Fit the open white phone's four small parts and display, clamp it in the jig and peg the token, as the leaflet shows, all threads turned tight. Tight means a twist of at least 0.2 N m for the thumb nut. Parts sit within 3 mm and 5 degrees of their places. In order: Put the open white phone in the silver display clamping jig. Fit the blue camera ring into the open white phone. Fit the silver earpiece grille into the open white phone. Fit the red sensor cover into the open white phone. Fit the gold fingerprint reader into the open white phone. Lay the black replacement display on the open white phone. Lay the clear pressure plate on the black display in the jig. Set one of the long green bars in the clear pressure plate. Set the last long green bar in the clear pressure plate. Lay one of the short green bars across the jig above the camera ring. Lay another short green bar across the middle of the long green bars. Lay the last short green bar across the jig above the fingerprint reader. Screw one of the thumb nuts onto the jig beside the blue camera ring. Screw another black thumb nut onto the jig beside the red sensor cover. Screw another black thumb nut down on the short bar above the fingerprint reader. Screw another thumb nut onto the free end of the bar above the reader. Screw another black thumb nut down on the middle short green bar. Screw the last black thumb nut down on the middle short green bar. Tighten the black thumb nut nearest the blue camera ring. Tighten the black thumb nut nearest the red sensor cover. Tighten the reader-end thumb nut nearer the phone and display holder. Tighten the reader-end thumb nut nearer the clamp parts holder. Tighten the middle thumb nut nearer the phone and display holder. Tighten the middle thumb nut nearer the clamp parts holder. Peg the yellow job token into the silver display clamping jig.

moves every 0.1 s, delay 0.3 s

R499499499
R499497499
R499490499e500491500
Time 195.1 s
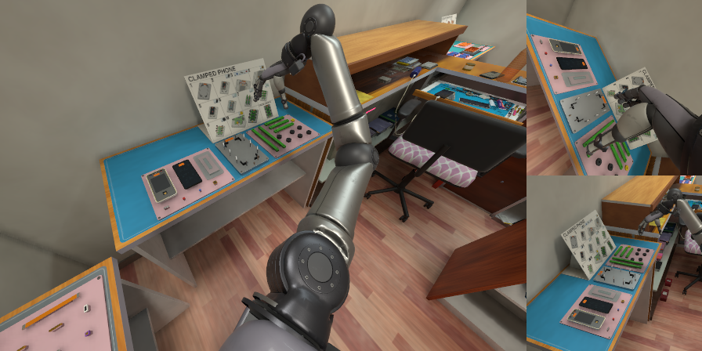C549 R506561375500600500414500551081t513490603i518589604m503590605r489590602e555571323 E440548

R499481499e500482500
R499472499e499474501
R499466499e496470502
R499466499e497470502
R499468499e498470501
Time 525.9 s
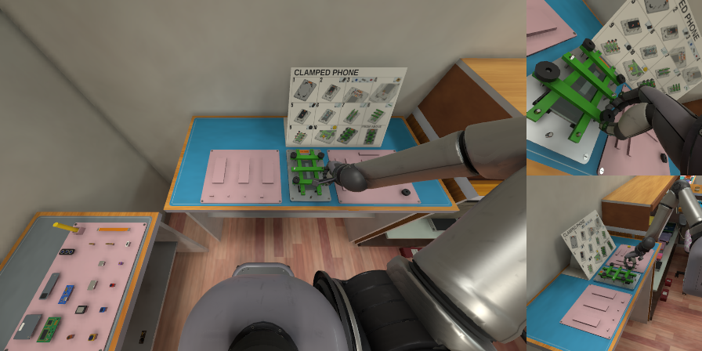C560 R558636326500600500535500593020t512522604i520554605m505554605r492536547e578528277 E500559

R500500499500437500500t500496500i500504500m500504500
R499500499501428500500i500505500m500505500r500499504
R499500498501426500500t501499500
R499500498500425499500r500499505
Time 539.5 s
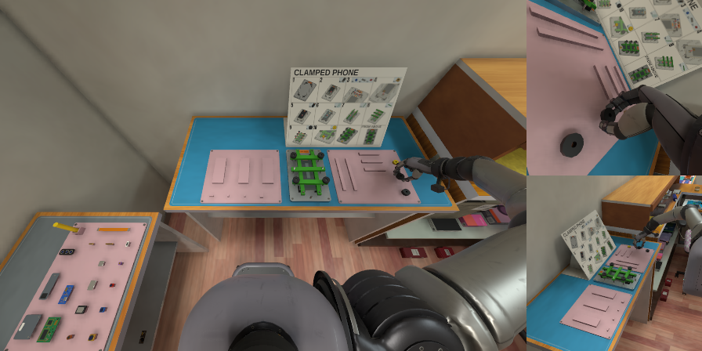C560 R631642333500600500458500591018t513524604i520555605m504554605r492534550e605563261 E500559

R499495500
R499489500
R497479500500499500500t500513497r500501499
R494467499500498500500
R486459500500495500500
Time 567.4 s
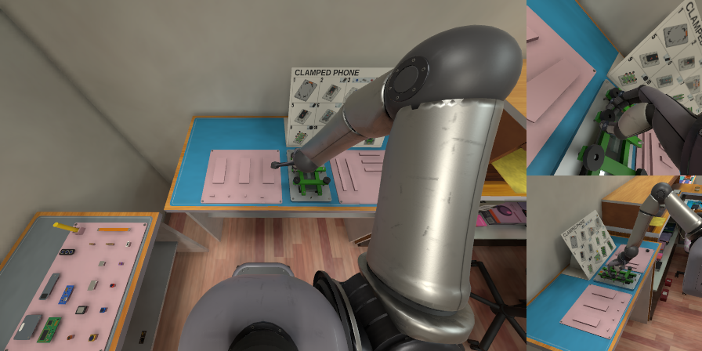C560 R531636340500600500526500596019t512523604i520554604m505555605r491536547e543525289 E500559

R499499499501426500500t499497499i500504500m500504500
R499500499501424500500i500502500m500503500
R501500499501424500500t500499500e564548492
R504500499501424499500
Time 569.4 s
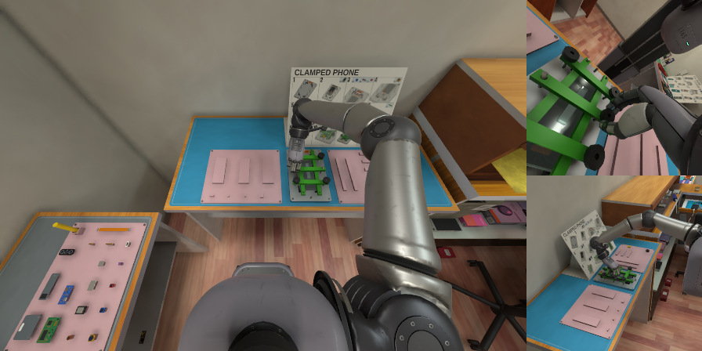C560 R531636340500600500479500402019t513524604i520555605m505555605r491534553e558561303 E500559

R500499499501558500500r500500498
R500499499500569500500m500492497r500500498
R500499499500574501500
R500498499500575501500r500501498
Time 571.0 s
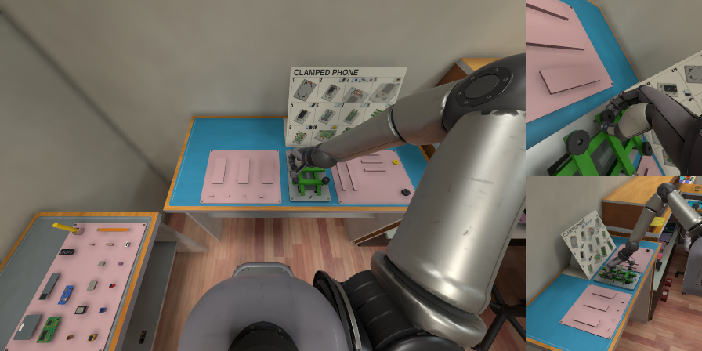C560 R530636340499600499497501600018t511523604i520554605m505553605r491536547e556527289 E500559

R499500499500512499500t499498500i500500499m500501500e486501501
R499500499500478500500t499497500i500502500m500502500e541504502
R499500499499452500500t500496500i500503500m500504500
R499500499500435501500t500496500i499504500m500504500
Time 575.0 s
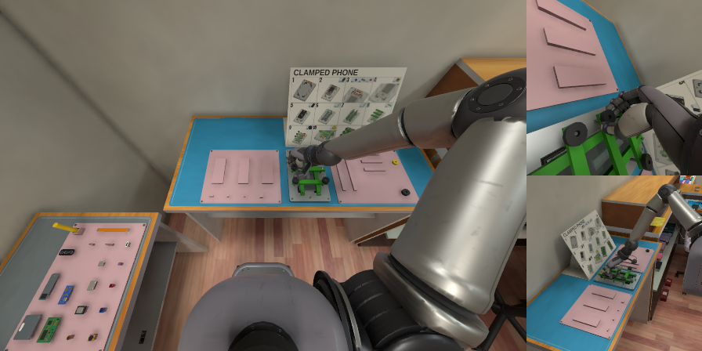C560 R530637341499600499469500595018t511523604i520553605m505553605r491535547e561529288 E500559

R499498499501510499500t499500500i500499500m500499500r500499500
R499498500500473500500t498498500i500500499m500501500r500499500
R500499499500448501500t499497500i500501500m500502500
R499499498500438500500t500496500i500503500m500503500
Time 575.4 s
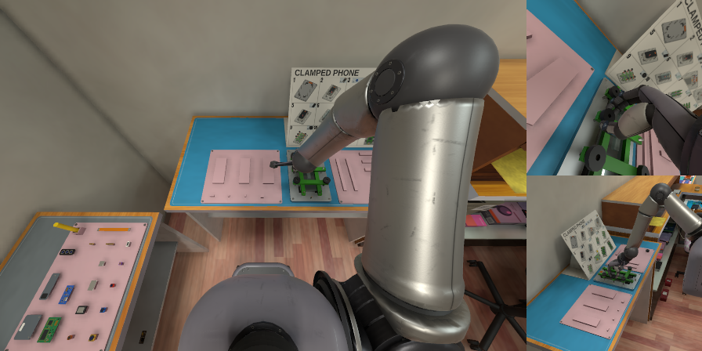C560 R532636340501600500523500597020t511522605i520555605m505554605r491535547e539525289 E500559

R498500498500434500500t500496500i500505501m500505500r500500502
R498500499501433500500t501498500i500504500r500499504
R500500499501433500500m500503500r500499505
R502500500501434500500i500501500r500499505e559552491
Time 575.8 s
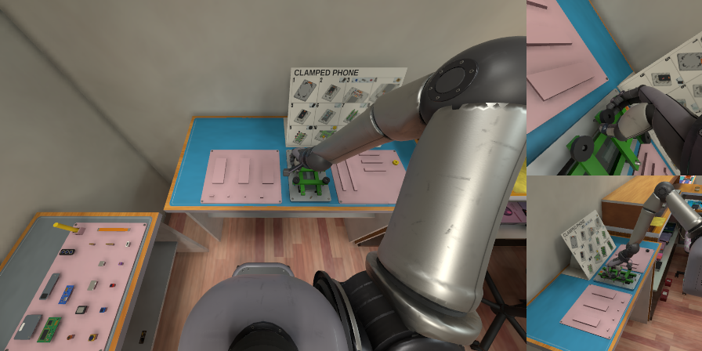C560 R530636340500600499458500591028t511518605i520559605m505558605r491535548e561529288 E500559

R504500500501434499500r500500504
R503499500500434500500t501500500
R501499500500434500500r500500502
R500499499500434500500
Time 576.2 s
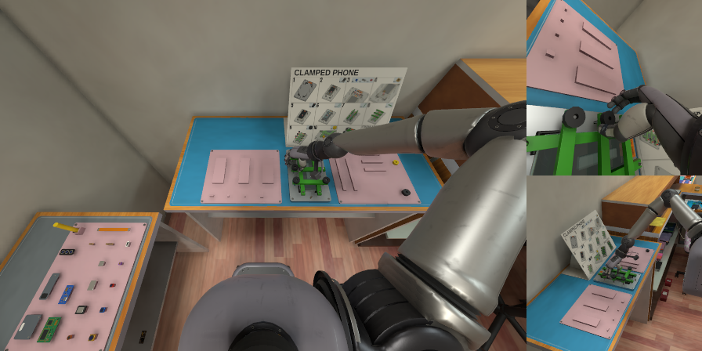C560 R530636340500600500411500546030t512518604i520560605m505560605r491534554e581544285 E500559

R499499498500434500500
R499499498499433501500
R499499498499433500500
R498499498499433500500t500505500i500495500m500495500
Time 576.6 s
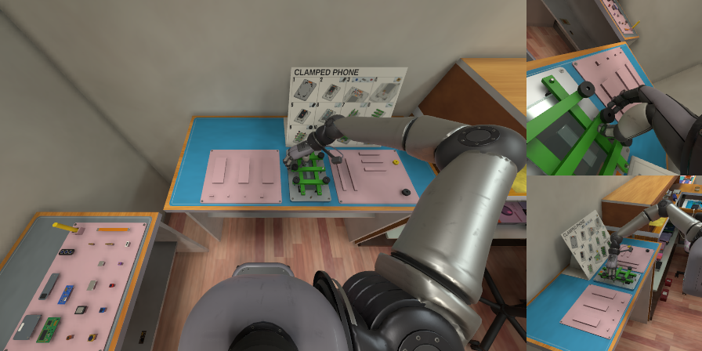C560 R531636341501600501406501465030t513518604i520561605m505560605r491534555e579555292 E500559

R498499498500434500500
R498499498499442500500t500505500i500495500m500495500
R499498499499461500500t500504500i500495500m500495500
Rt500499500i500499500m500494500
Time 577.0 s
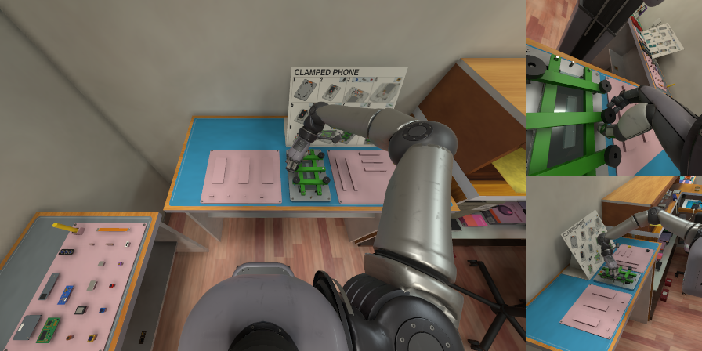C560 R531636340500600501447500415024t513521605i520557605m505557605r491534556e566561300 E500559

Rt500505499i500497499m500498499
Rt501512497i499494498m500496497r500500498
Rt501518494i499491497m500494496
Rm500493497r500500497
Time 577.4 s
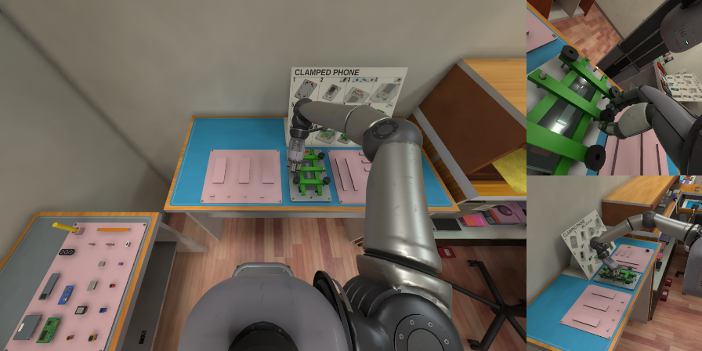C560 R531636340499600499478499402020t513522605i520556606m505554606r491534556e559562303 E500559

R500499499501517500500t502516495i499490497m500492497
R500499499501536500500r500500498
R500499499501554500500r500500498
R500498499500562500500r500500498
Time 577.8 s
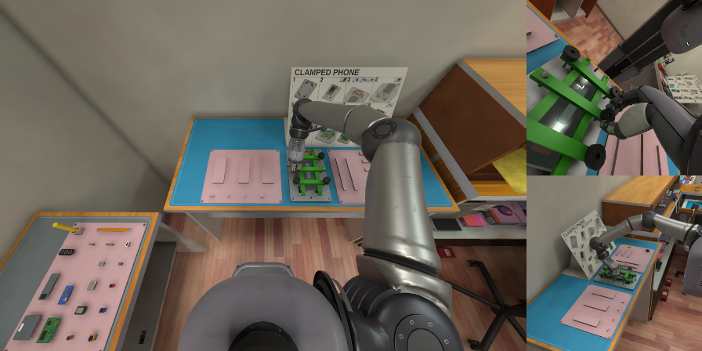C560 R531636340500600500471500404018t512524604i521555605m505554605r491534552e560562303 E500559

R500498499500565500500
R500498499500566501500t504516495r500501498
R499498499500566501500
R499498499500566501500
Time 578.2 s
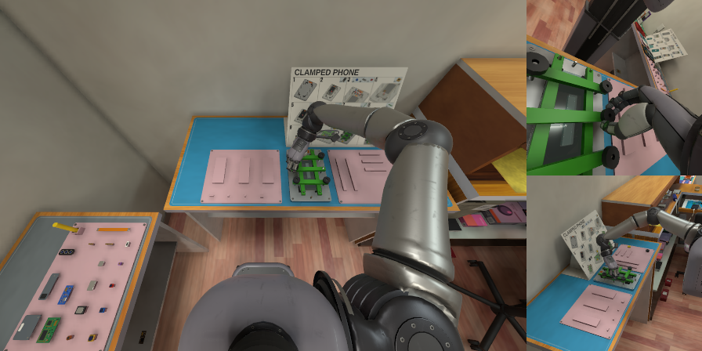C560 R531636340501600501424501435017t511524604i521555605m505554605r491534550e571559297 E500559

R499498499500566501500r500501498
R499498499500566501500
R498498499500566501500
R498498498500565501500
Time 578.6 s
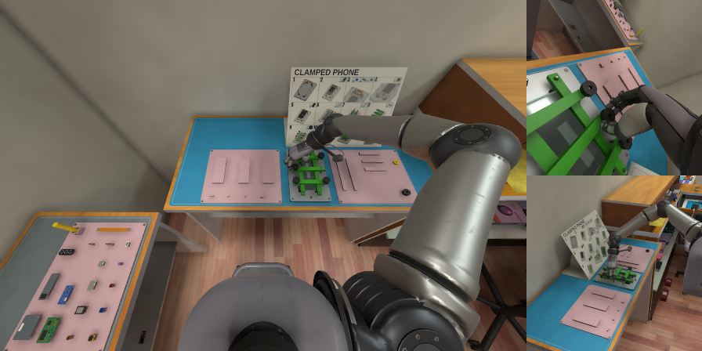C560 R531636341501600500401501512017t512524604i521555605m505554605r491535548e582552288 E500559

R499498499501549501500
R500498499501530500500t505517495
hold
hold
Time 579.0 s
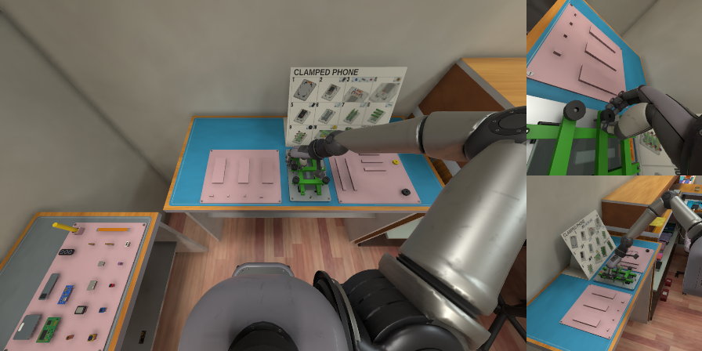C560 R530636340500600500425500567017t511524604i521554605m505553605r491536547e577538285 E500559

hold
hold
Rt502510497i498494498m500495498
Rt500502500i500499500m500499500
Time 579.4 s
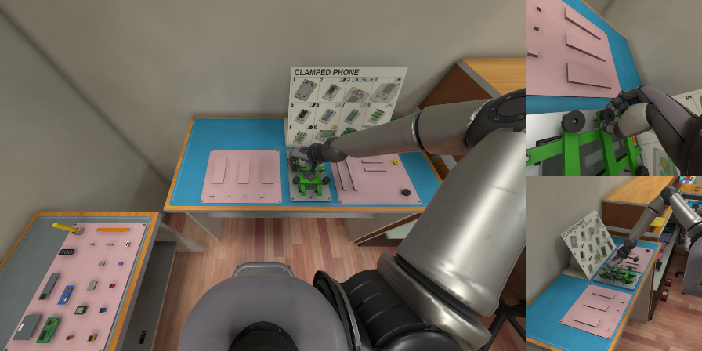C560 R531636340500600500434500575017t513524604i521555605m505553605r491536547e575536285 E500559

Rt500499500i500501500m500501500
R498498499t500498500i500502500m500503500
R499493499t500497500i500503500m500504500
R500486499t500494500i500506500m500507500r500500501
R506476498r500499504
R515469496t500498500i499502500m500503500
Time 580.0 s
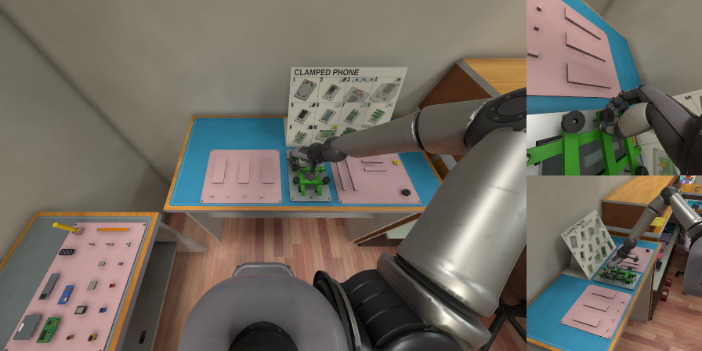C560 R531636340500600500433500575022t513521605i521557605m505556605r491536547e575535285 E500559

R532473492t500499500i499502500m500502500r500499505
R548482489t500499500r500499504
R560492486i500501500r500499504
R565498485500501500500
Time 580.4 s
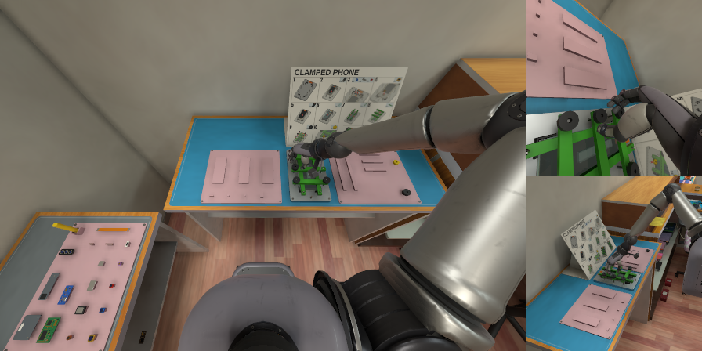C560 R534629340500600500433500575032t512517605i520561605m505562605r491535551e578530279 E500559

R566500485
R566500485
R566499486
R566500485499501499500
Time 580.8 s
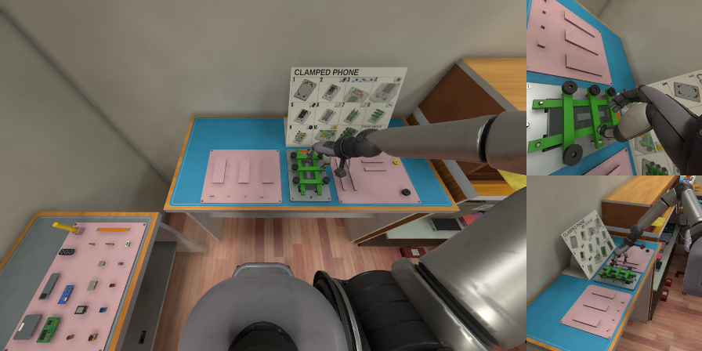C560 R552626336500600501434499575034t512516605i520563605m505563605r491534555e591533266 E500559

R566500485
R566500485e517517472
R566500485e511512480
R566500486e506506489
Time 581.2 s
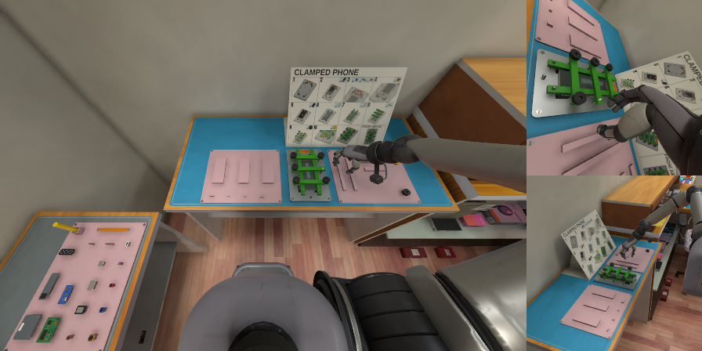C559 R574626331500600501434499576034t512516605i520563605m505563605r491534555e600539254 E500559

R567500486500501500500e502502497
R567499486e500502504
R567499485e499503509
R566500486500501499500e500508513
